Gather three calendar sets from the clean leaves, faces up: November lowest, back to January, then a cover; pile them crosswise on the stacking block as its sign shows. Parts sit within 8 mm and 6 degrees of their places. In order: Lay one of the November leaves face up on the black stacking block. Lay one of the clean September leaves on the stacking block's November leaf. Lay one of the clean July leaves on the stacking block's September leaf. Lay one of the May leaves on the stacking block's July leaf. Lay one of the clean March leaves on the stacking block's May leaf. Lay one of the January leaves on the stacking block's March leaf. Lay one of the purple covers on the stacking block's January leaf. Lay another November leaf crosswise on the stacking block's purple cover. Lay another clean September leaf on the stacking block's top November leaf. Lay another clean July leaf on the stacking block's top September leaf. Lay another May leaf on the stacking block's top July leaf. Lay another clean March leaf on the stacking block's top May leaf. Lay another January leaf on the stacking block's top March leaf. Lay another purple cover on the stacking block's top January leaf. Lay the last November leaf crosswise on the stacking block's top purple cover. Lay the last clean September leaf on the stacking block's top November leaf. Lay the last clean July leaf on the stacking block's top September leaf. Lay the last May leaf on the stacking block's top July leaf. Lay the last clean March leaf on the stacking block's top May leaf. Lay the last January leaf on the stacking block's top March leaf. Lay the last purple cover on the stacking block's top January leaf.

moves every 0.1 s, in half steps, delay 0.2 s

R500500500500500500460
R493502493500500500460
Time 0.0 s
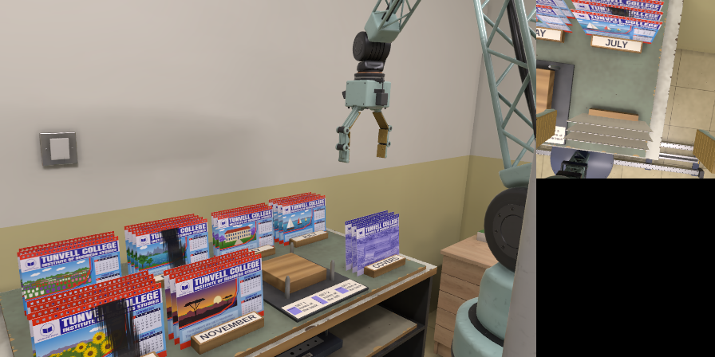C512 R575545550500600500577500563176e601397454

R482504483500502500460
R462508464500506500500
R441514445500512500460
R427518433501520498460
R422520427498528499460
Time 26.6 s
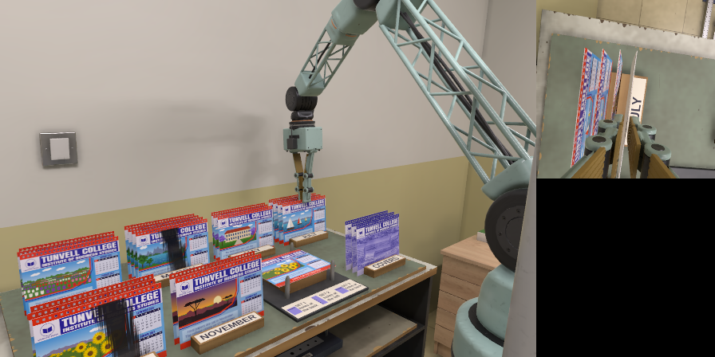C512 R533583582506599492563490423006e569432501

hold
R500498500
R499484502
R497464501
R496438499
R492424490
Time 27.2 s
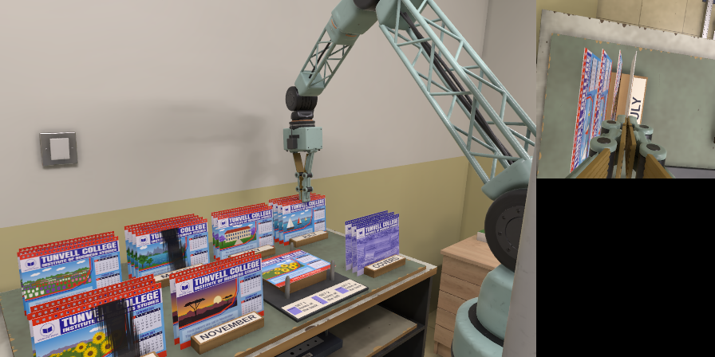C512 R533580582506599492563490423000e569430500

R487428462495500497500
R480442430490500493500
R476466408488500489500
R473484394486500488500
R474498390484500489500
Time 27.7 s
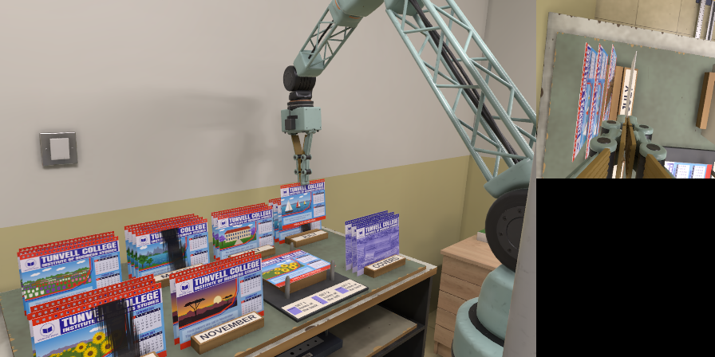C512 R530564573509599490563487423000e569422488

R475506388481500489500
R475510388481500489500
R475510388482500490500
R475508388482500490500
R475510388482502490500
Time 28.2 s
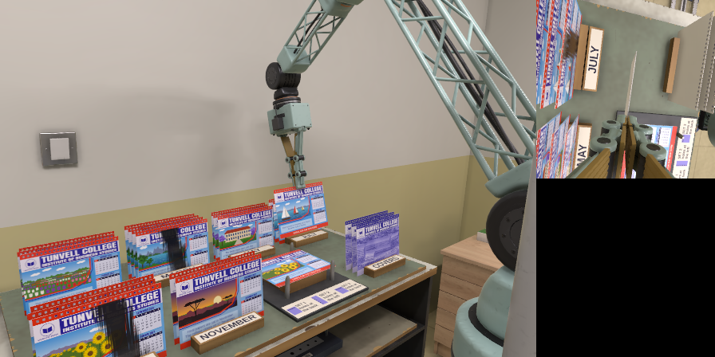C512 R523564541519596478561471426000e562418478

R475514388482502490500
R477518389484500489500
R479522393484500491500
R482528403486502493500
R488534426
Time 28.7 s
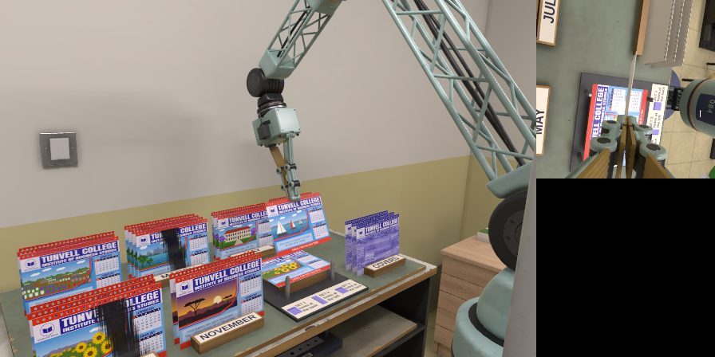C512 R518567515528591469558459430000e554417470

R493538454494502498500
R498534479
R499526494
R500514500
hold
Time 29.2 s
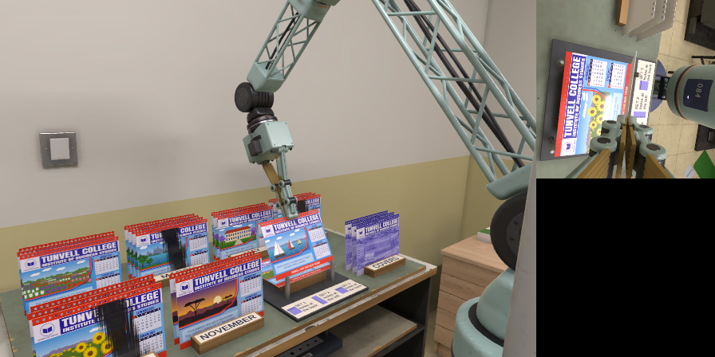C512 R516576501530588464556453432000e548419470

hold
hold
R500500500500500500520
hold
hold
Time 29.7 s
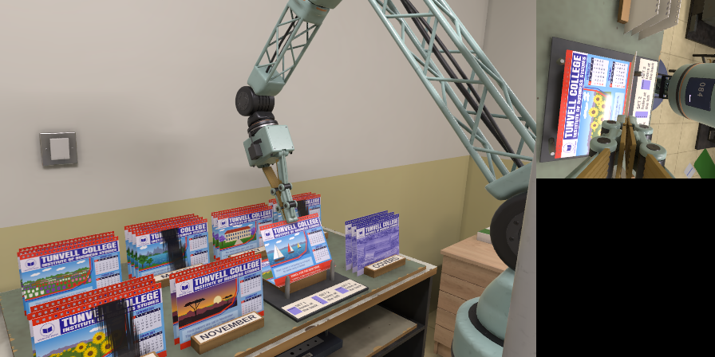C512 R516577501530588464556453431000e548419470

hold
hold
hold
R497506505
R491514513
R482530522
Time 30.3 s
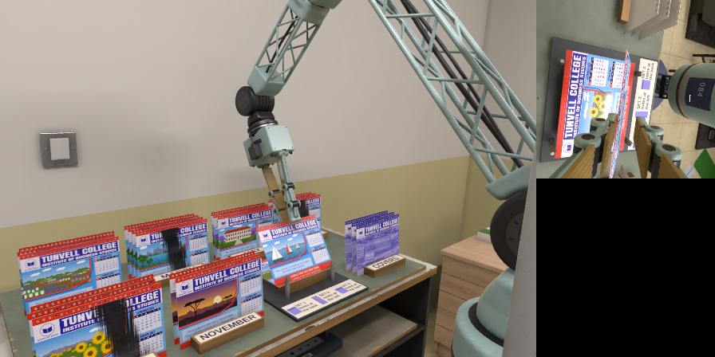C512 R516577501530588464556453431026e548420470

R478546529
R474558531
R478566529
R481564524
R484560520
